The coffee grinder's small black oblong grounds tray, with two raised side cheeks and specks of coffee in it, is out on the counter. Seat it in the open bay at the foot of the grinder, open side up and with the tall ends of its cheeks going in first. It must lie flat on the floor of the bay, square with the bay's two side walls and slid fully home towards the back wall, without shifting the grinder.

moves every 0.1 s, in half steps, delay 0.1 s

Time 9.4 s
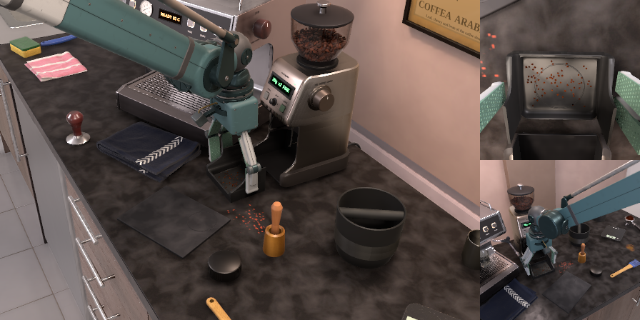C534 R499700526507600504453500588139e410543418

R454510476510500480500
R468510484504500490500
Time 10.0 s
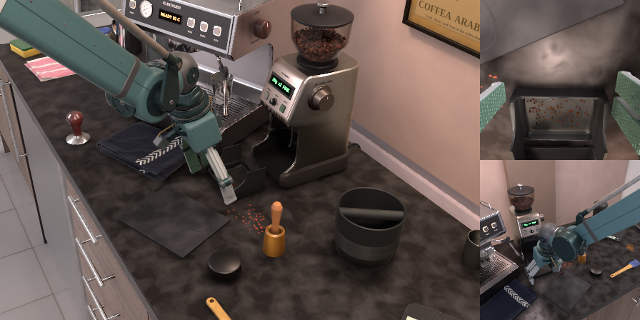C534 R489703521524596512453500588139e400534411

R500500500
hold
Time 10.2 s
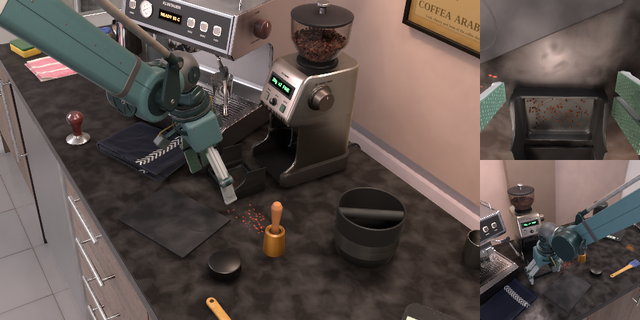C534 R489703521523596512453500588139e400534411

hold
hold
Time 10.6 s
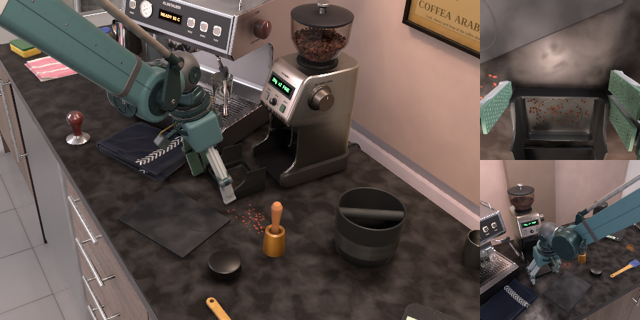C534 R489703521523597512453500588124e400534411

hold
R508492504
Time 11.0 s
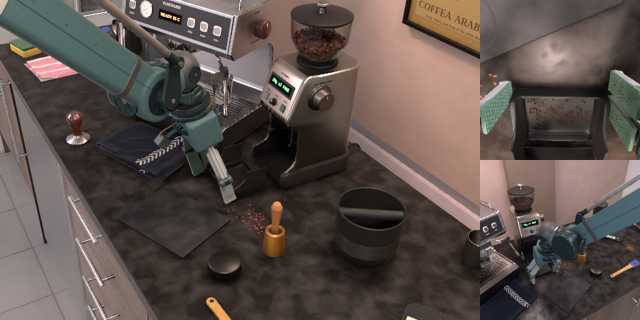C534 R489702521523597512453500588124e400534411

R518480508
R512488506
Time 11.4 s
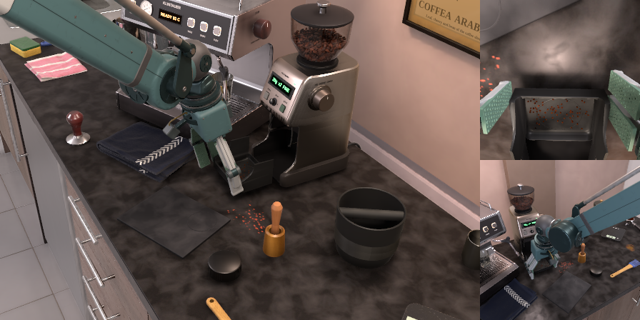C534 R493698523522597511453500588124e401535411

hold
R512502506
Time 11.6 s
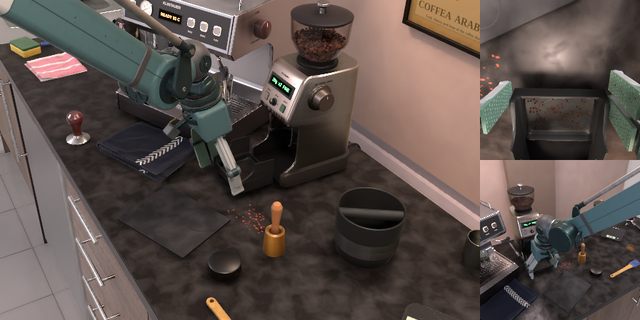C534 R493698523522597511453500588124e401535411

R526504512
R534504518
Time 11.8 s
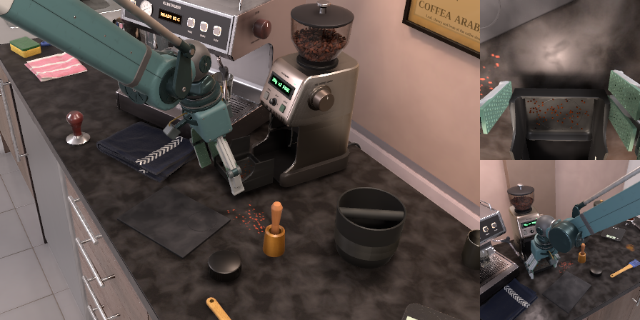C534 R494698524522597511453500588124e402535412

R536502520
R538504520502500498500
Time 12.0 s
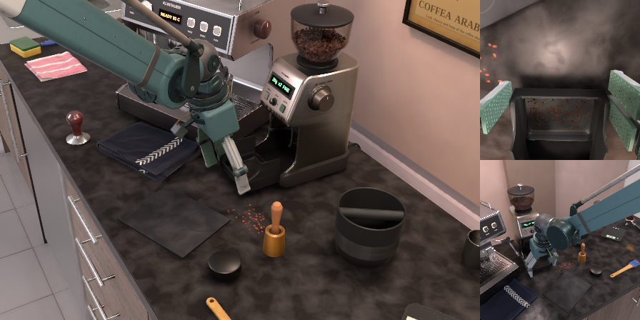C534 R499699526521597511453500588124e405538414

R538506518
R534504516
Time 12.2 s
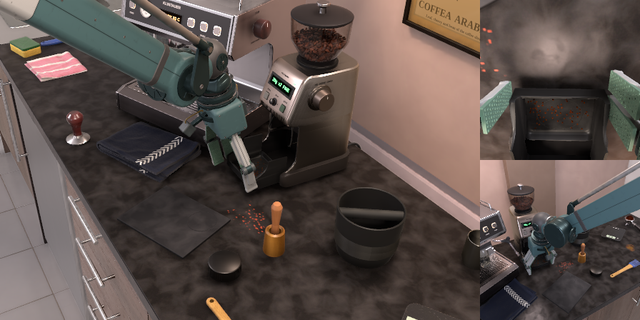C534 R502699528521597511453500588124e406539415

R530502516
R524500512
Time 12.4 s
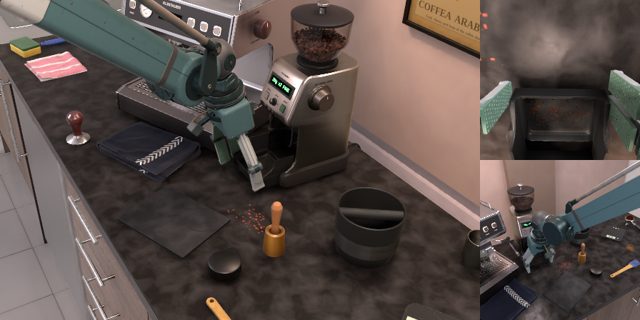C534 R506700530522597511453500588124e408541417

R522502512500500498510
R514500508
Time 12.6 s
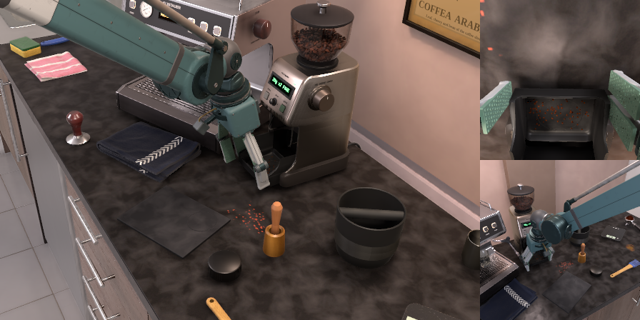C534 R509700531522597511453500588124e410543418

hold
hold
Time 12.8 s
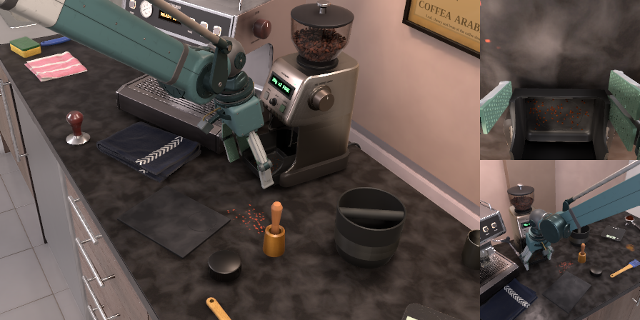C534 R510700532522597511453500588125e411544418

R494500498
R468500484
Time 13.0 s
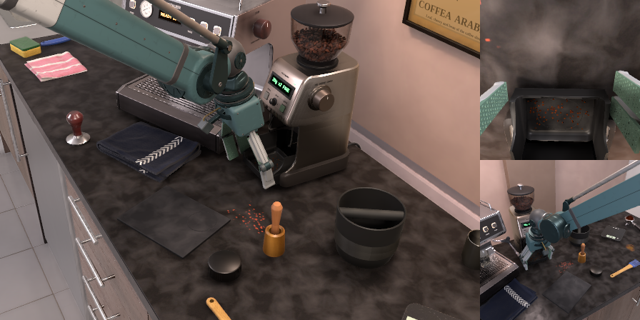C534 R510700532522597511453500588134e411544418

R446500469502498500460
R464500468502498498460
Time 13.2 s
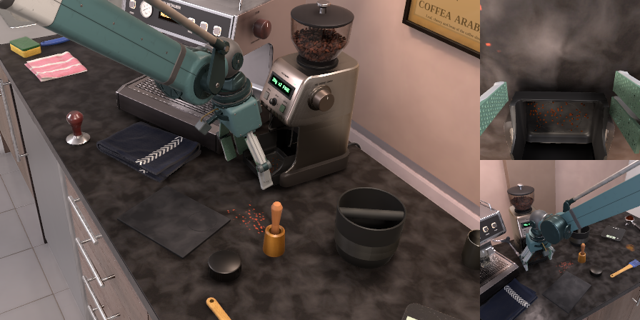C534 R508700531522597512453500588134e409542417

R498500474500500500460
R512502476
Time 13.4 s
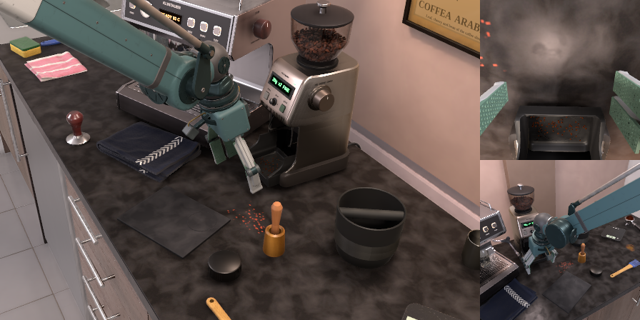C534 R503700527524596513452500588134e406539414

R512500478
R508500488500500500460
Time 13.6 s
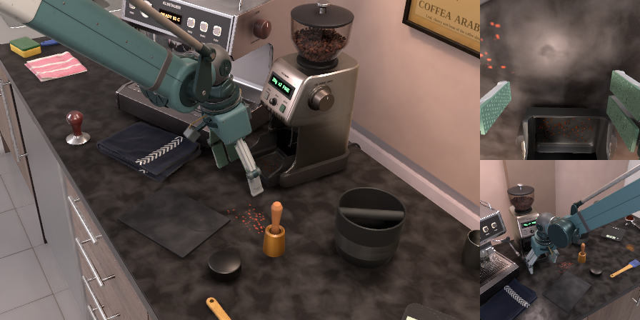C534 R504700524523597513453500588118e407539413

R504500496498500500460
R500500500498500500460
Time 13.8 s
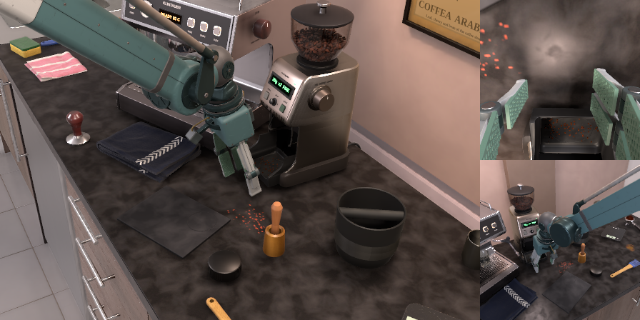C534 R505700523523597513452499588077e407538413

hold
hold
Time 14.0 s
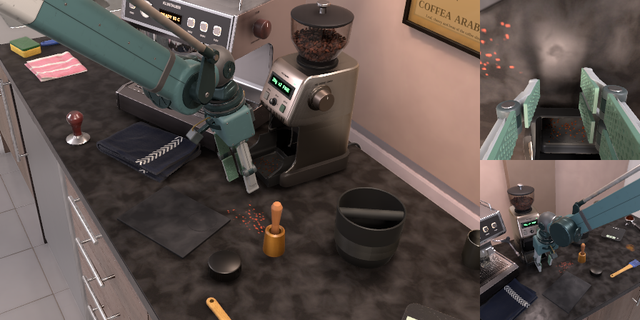C534 R505700523522597512452500588044e407538413

hold
R512500506
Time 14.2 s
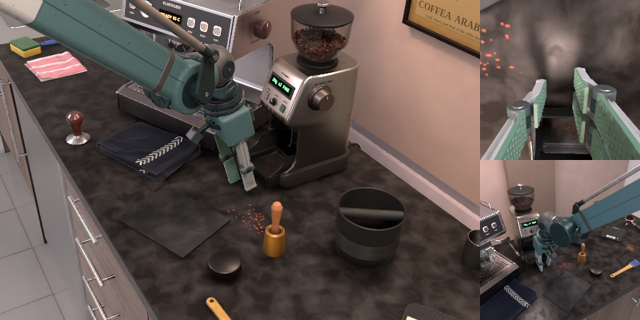C534 R505700523523597512452500588037e407538413

R522500512
R528500514
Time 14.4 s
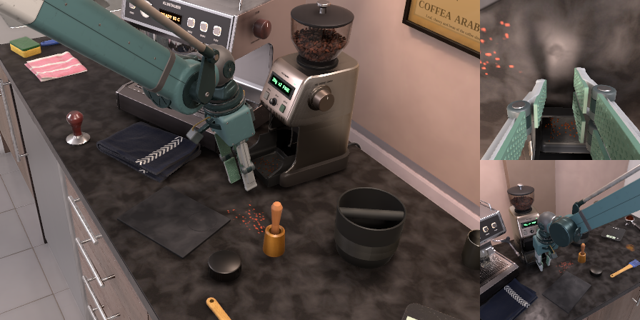C534 R507700524523597512452500588037e409540414

R526498512
R526498512
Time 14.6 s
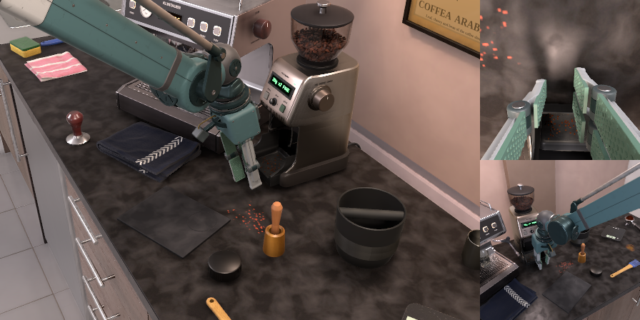C534 R509700525522597512452500588037e409540414

R524498512
R518500510
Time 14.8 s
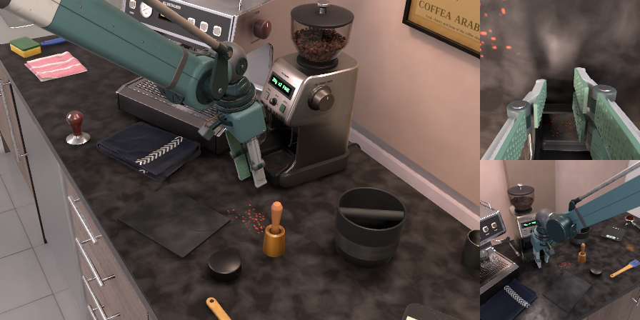C534 R512700526522597512452500588037e411542415

R512500508
hold
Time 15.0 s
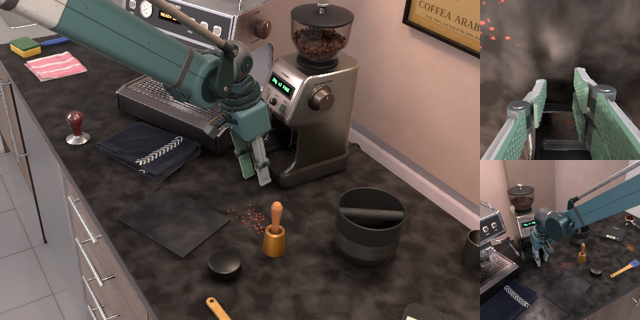C534 R514700528522597512452500588037e412543416

hold
hold
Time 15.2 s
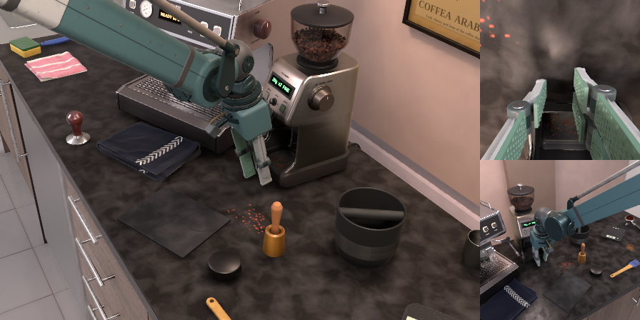C534 R514700528522597512452500588037e412543416

hold
hold
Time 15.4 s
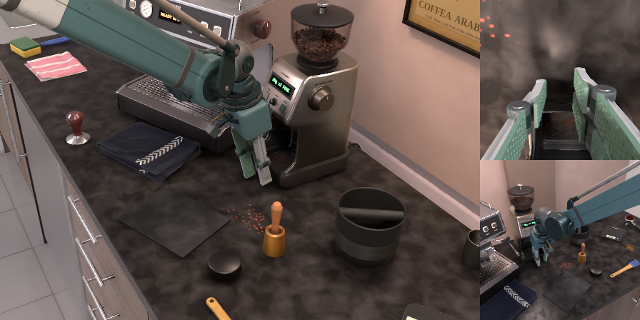C534 R514700528522597512452500588037e412543416

R482496490
R460486476502502498540
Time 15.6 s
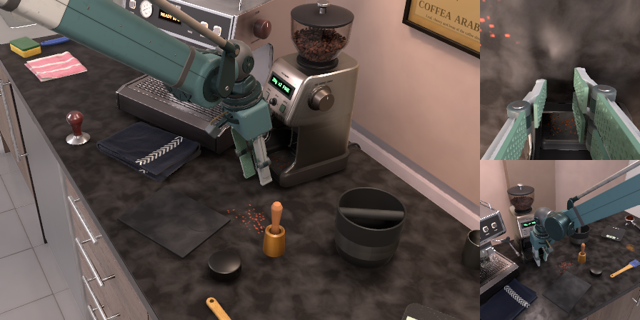C534 R514700528522597512452500588037e412543416

R448458461502500498540
R454438458500500500540
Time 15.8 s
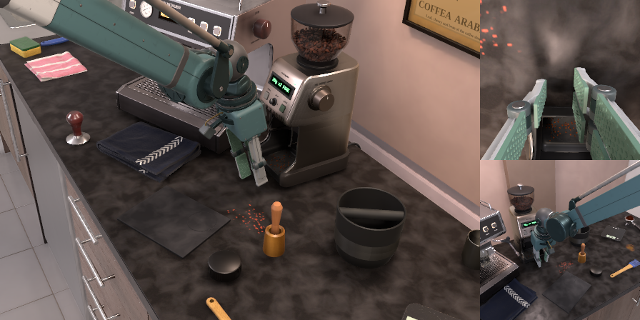C534 R510698525523597512453500588037e409540414

R462436460500500500540
R472452470500500500540
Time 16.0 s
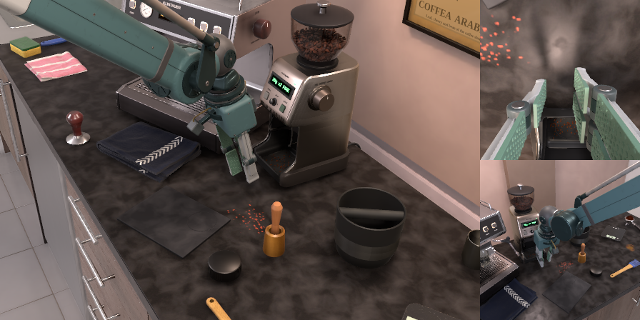C534 R505691520523596513452500588044e404534408

R486474484498500502540
R496492496498500502540
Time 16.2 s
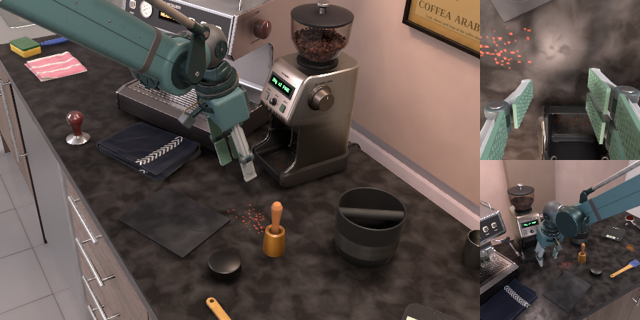C534 R502686517523596513452500588077e400530403

R502502502498500500540
R500500500500500500540
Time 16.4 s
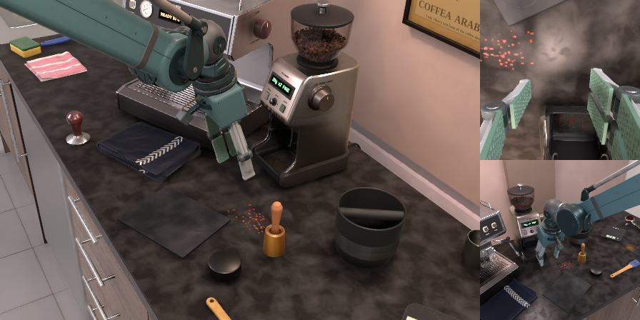C534 R501685516523597513452500588085e399529402

R500500500500500500540
R500500498500500500539
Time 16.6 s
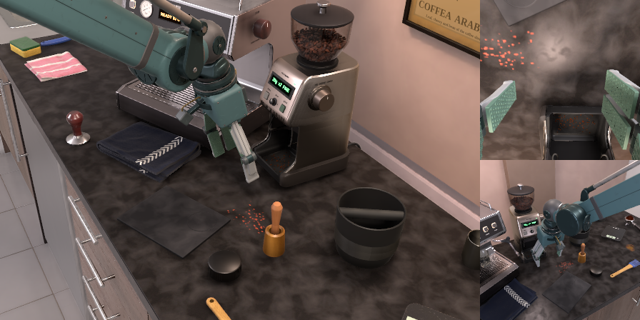C534 R501685517523597512452500588126e399529402

hold
hold
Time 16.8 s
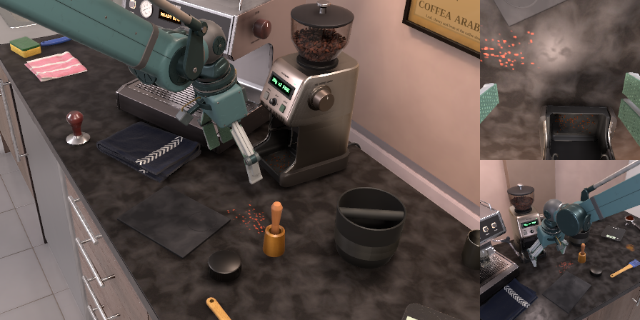C534 R501685516523597512452500588164e399529402

hold
hold
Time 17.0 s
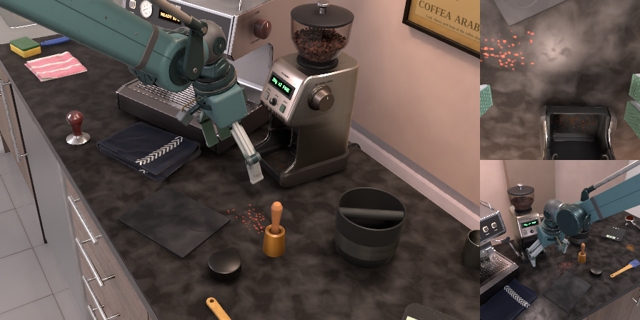C534 R501685516523597512452500588164e399529402

hold
hold
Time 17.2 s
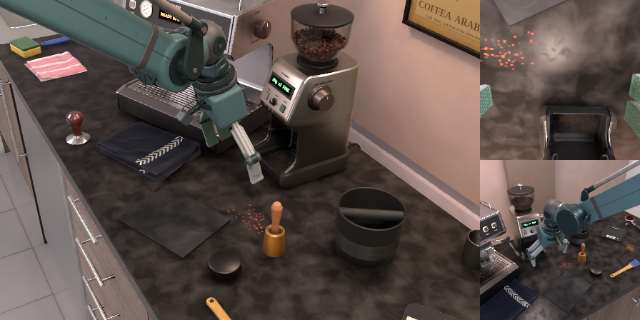C534 R501685516523597512452500588164e399529402

hold
hold
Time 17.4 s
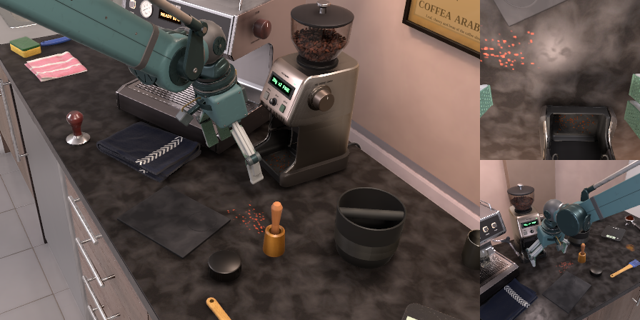C534 R501685516523597512452500588164e399529402

hold
hold
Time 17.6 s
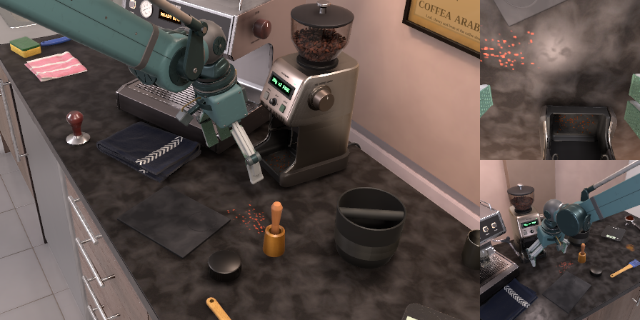C534 R501685516523597512452500588164e399529402

done
